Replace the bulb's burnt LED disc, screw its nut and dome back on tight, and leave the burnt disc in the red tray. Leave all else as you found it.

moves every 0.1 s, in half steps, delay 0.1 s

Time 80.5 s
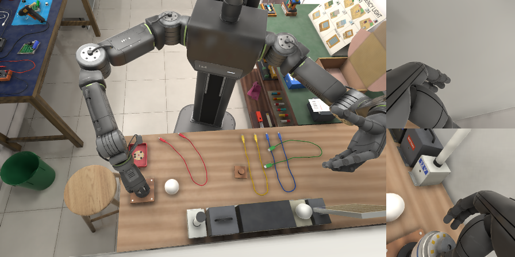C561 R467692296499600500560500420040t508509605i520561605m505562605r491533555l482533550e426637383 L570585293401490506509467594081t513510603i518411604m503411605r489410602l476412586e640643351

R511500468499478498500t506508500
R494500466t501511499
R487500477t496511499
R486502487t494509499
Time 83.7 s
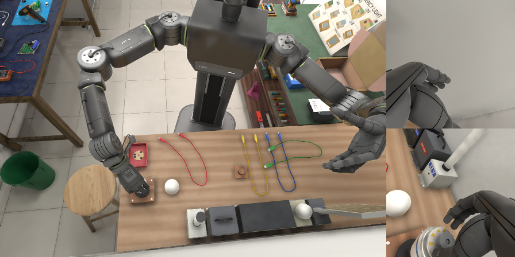C561 R465692297500600500569500428035t513514604i520561605m505562605r491533555l482533550e426639383 L571585292401490506509467594081t513510603i518411604m503411605r489410602l476412586e640643351

R518498503t500504500
R518498499t502505500
R518498497t503507500
R517498495
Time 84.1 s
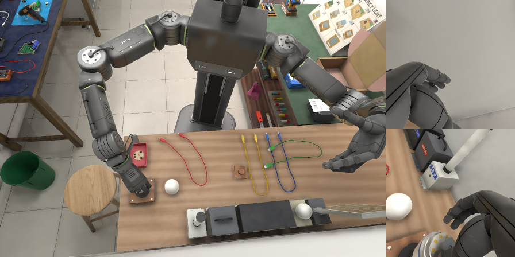C561 R467692297500600500569500428037t510512605i520561605m505562605r491533555l482533550e426639382 L570585293401490506509467594081t513510603i518411604m503411605r489410602l476412586e640643351

R517498493t504510499
R501498502t505513499
Rt506515498
Rt506517498
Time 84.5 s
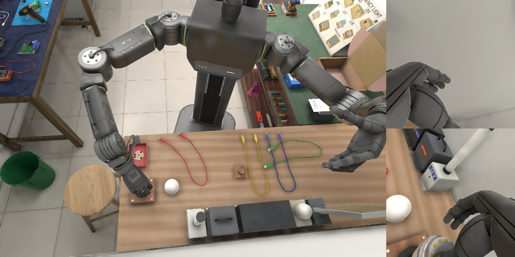C561 R468692296500600500569500428039t510510605i520561605m505562605r491533555l482533550e427639381 L570585293401490506509467594081t513510603i518411604m503411605r489410602l476412586e640643351

Rt505516498
Rt505516498
Rt505516498
R505498503t505516497
R501496512t505517497
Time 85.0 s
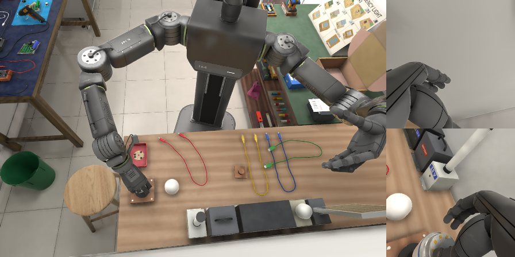C561 R467692297500600500569500428035t512514605i520561605m505562605r491533555l482533550e426639382 L570585293401490506509467594081t513510603i518411604m503411605r489410602l476412586e640643351

R497496518
R486494508
R474496497t502510498
R475498493t498494501
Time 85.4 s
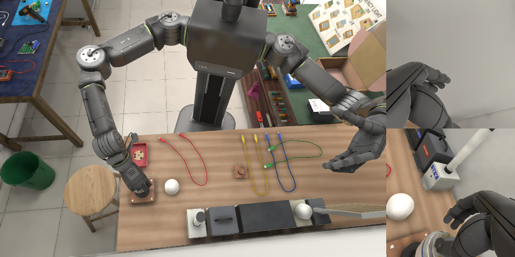C561 R467692298500600500569499428021t516527603i520561605m505562605r491533555l482533550e425639384 L571585292401490506509467594081t513510603i518411604m503411605r489410602l476412586e640643351

Rt495489502
Rt490486503
Rt491496502i500497500m501497500
Rt493497501i500492500m501492500
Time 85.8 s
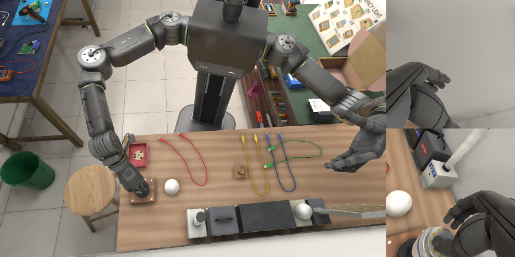C561 R464691297500600500569499428027t519522604i520561605m505562605r491533555l482533550e425639383 L571585293401490506509467594081t513510603i518411604m503411605r489410602l476412586e640643351

Rt498501500i500495501m500496501
Rt499507498i499500499m500500499r500500499l500500499
Rt500516496i499498499m499498498r500500498l501500498
Rt501523492i499494497m500493496r500500497
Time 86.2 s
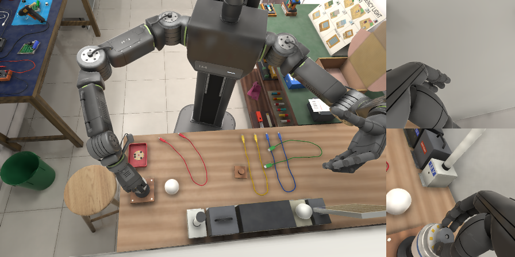C561 R463692297500600500569500428023t514521604i520556605m505557605r491533555l482533550e425640384 L571585292401490506509467594081t513510603i518411604m503411605r489410602l476412586e640643351

Rl501500498
Rt500522492i499493498m500493498r500500498l501500498
R504496499500506500500r500500498
R504498499500530500500r500500498l500500498
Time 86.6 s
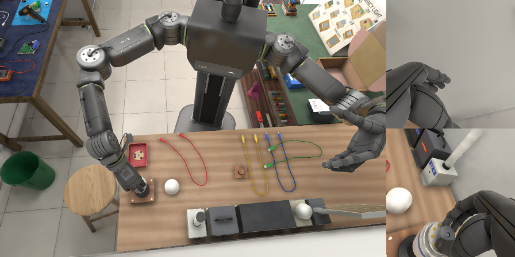C561 R463692298500600500569500428016t515525604i519553604m505555603r492533552l483533548e425640384 L570585293401490506509467594081t513510603i518411604m503411605r489410602l476412586e640643351

R502498499500554500500r500500498l500500498
R502498499500574500500i499495499r500500498l500500498e493462510
R502498499498582501500r500501498l500500498
R502498499498586501500t501522492m499493497l500501498
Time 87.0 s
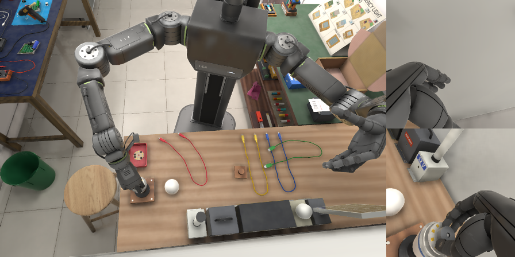C561 R463692298500600501551501414016t514525604i519553604m505554604r492533550l482533545e424637385 L571585293401490506509467594081t513510603i518411604m503411605r489410602l476412586e640643351

R500500500498588499500
R499500498498588499500
R499500498498588501500i500494498m500492497r500501499l500501499
R499500498498588501500
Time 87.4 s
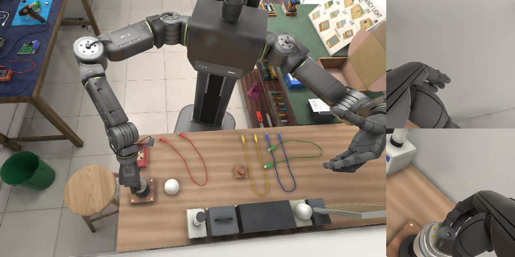C561 R463692297500600500500500400016t514526604i519553604m504555604r492534549l482534543e425632384 L571585293401490506509467594081t513510603i518411604m503411605r489410602l476412586e640643351

R498500499498582501500e533494461
R498500501498560501500
Rt503521492r500501499l500501500
hold
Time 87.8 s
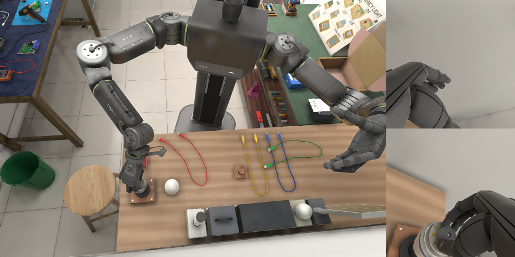C561 R463692297500600500463500407016t513526604i520553604m505555604r492535548l482534543e428631380 L571585292401490506509467594081t513510603i518411604m503411605r489410602l476412586e640643351

hold
hold
Rt504520493
Rt502510497i499498499m500496498
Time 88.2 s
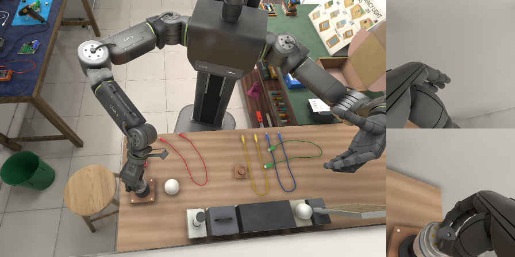C561 R463692297500600500458500409016t513526604i520553604m505555604r492536547l482535543e429631379 L571585292401490506509467594081t513510603i518411604m503411605r489410602l476412586e640643351

R498498501t499500500i500501500m500500501
R498496501t500499500m500501500
Rt500499500i500501500m500502500
R499496502t500499499i500502500
Rt500498499i500504500m500503500
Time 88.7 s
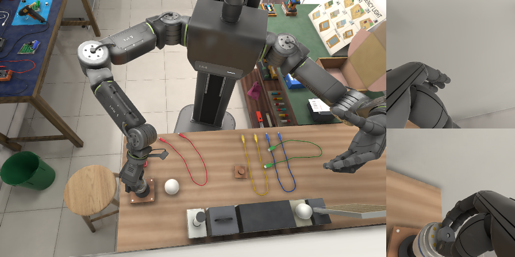C561 R463692297500600500458500409020t513523604i520554604m505557604r492536547l482535543e429631379 L571585292401490506509467594081t513510603i518411604m503411605r489410602l476412586e640643351

Rt500494500i500505501m500504501r500498502l500499501
Ri500505501r500498505l501498504
Rr500499505l500499503
Ri500502500r500500503l500499504
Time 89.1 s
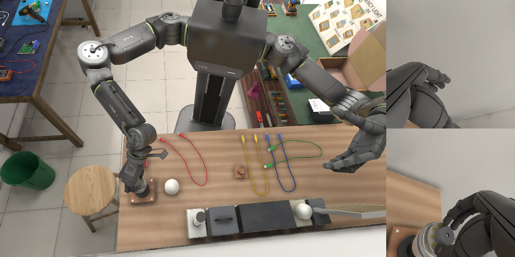C561 R463691297500600500458500409030t513518604i520559605m505561605r492534549l482534544e429631379 L571585292401490506509467594081t513510603i518411604m503411605r489410602l476412586e640643351

R499498502500488500500r500500502l500499503
R499498502500468500500r500500502l501499503
R499500502500446500500
R497500503500434500500r500500502
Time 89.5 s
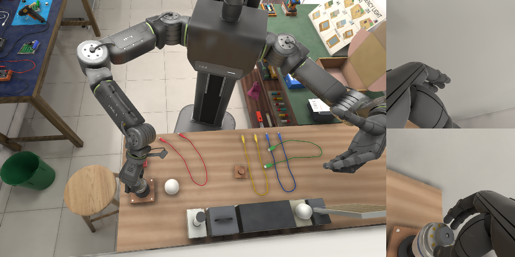C561 R463691297499600500466500406032t513516604i520561605m505561605r492534554l482533549e427631381 L571585292401490506509467594081t513510603i518411604m503411605r489410602l476412586e640643351

R497500503500430500500l500500501
R497498503499428498500
R499500502499428498500e488504516
R496498501498428499500
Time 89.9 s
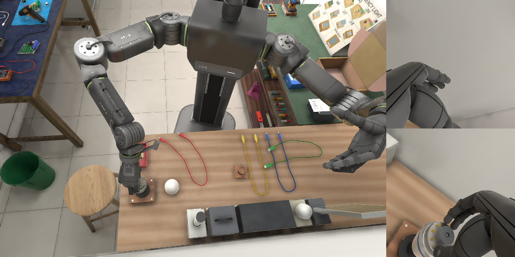C561 R463692297499600501500501400033t513516604i520561605m505561605r492534555l482533550e425632384 L571585292401490506509467594081t513510603i518411604m503411605r489410602l476412586e640643351

R498498501498440499500
hold
R499498502498482501500
hold
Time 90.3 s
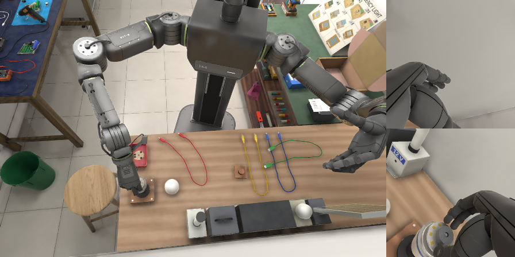C561 R463692297500600500533500406033t513516604i520561605m505561605r492534555l482533550e423633386 L571585292401490506509467594081t513510603i518411604m503411605r489410602l476412586e640643351

Rt500505500i500496500m500495500
Rt500511500i500490500m500489500
Rt500511500i500489500
Rt500503500i500499500m500499500
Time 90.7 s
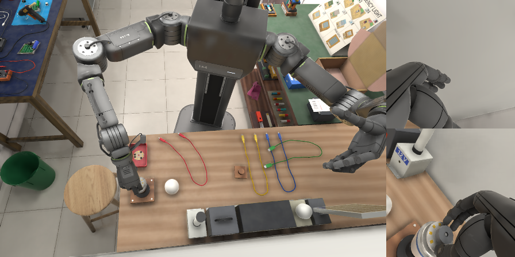C561 R462691297500600499536499407023t513521604i520557605m505556605r492534555l482533550e423633386 L571585292401490506509467594081t513510603i518411604m503411605r489410602l476412586e640643351

Rt501511496i499498498m500496497r500500499l500501498
Rt502520492i498493497m500491495r500500497l501500498
R501500502500512500500t502523491i498490497m500489495l501500498
R501500502500536500500t502523492i499489497m499488495r500500498l501500498
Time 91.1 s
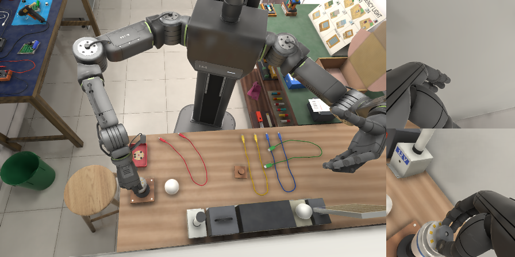C561 R462692297500600499535500406017t513525604i520555605m505554605r492534553l482533548e423634386 L571585292401490506509467594081t513510603i518411604m503411605r489410602l476412586e640643351

R501500502500558500500t502522492m499488495r500500498l500500498
R499500502500572500500r500500498l500500498
R498500501500576500500r500500498l500500498e517490478
R498500501500578500500
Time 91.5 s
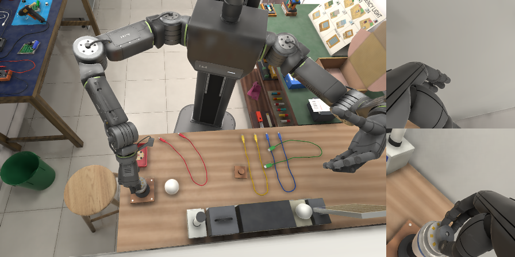C561 R463692297500600500506500400016t510525604i521553605m505554605r492534551l482533546e424632386 L571585292401490506509467594081t513510603i518411604m503411605r489410602l476412586e640643351

R496500501498578501500t507522492r500500498l500501498
R496500501498580501500e531494464
R497502503498580501500
R497502503500580500500t508523491i497491497r499501499l500501499e544482456
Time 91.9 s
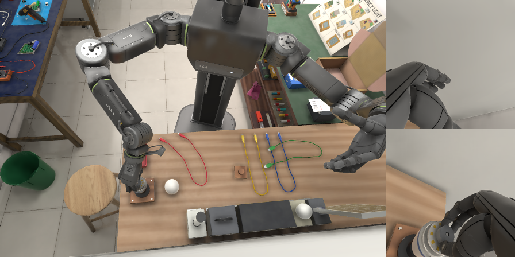C561 R463692297500600500459500409016t509525604i521553605m505554605r492534549l482534544e429631380 L571585292401490506509467594081t513510603i518411604m503411605r489410602l476412586e640643351

R495502504500566500500
R495500504500542500500t511522491e530482473
hold
R495500504500508500500t513522491r500501499
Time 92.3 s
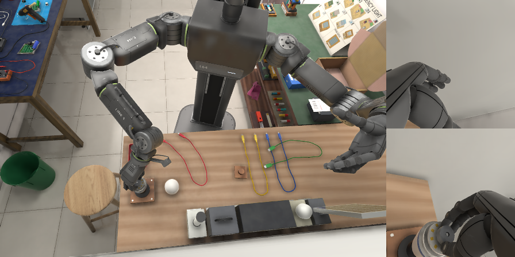C561 R463692297499600500435499424015t507526603i521553605m505554605r491535548l482535543e433628375 L571585292401490506509467594081t513510603i518411604m503411605r489410602l476412586e640643351

hold
hold
R497500503t510518495i498492498m500491497
R497498503t504506499i499497499m500497499e507486496
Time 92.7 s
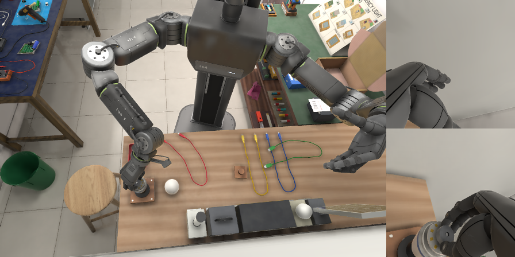C561 R463692297499600499435499424015t508525603i521553605m505553605r492535547l482535543e434628375 L571585292401490506509467594081t513510603i518411604m503411605r489410602l476412586e640643351

Rt500499500i500501500m500501500e509480495
R497496503i500502500
Rt501499500i500502500m500502500
Rt500498500i500502500m500503500
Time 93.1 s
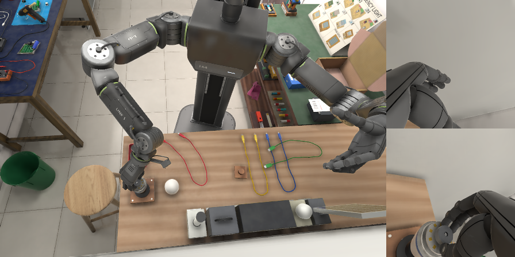C561 R462692297499600500434499425019t507523604i521555605m505555605r492535547l482535543e434625375 L571585292401490506509467594081t513510603i518411604m503411605r489410602l476412586e640643351

Rt501494500i500505500m500506500r500500501l500500501
Rt503494500i500505500l501498502
Rt504496500i499504500m500504500r500499505l500498504
Rt503499501r500499504l500499503
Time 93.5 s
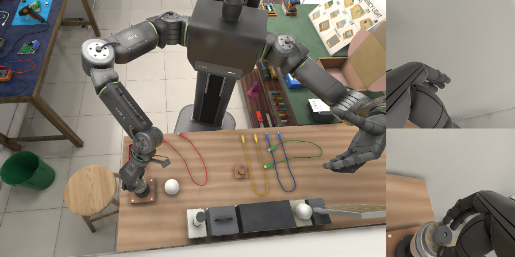C561 R462691297499600500434499425030t509517604i521560605m505560605r492535548l482534544e434625375 L571585292401490506509467594081t513510603i518411604m503411605r489410602l476412586e640643351

R499486504500494500500t502500501i499502501
R501462504500484500500r500500502l500500501
R512444505500474500500t501494500i500506500m500506500l500500501
R531442508500464500500t501489500i500511500m500511501r500500502l500500501
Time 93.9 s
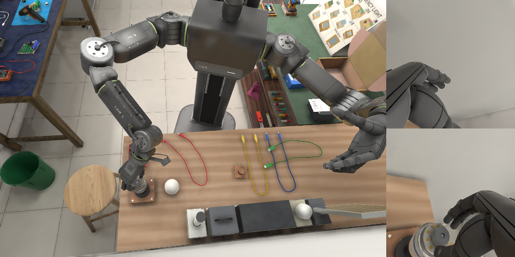C561 R462688297499600500438499422033t512517605i520562606m505562605r492534553l482533547e434624376 L571585292401490506509467594081t513510603i518411604m503411605r489410602l476412586e640643351

R553454510500456500500t501484500i500515500m500516501r500500502l501500501e498476509
R575474514500454500500t500486500i500514500m500514500l501500501e508482498
R586490515500452500500r500500501l500500501e514490490
R590502516501452498500r500500501l500500502e516498485
